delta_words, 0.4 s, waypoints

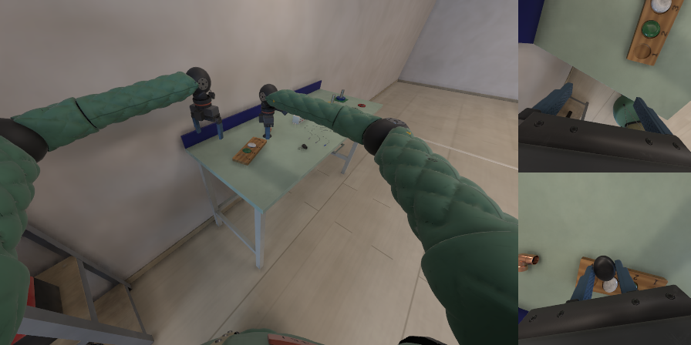R 45 480 824, 0 100 -1, 6 -1 -100, 37. L -217 385 676, 0 100 0, 90 0 -43, 110. Camera 564, 0 68 74, 100 0 0

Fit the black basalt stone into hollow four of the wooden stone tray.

R left 41 down 8 away 33 cw 22 close 3 L right 0 tipaway 0
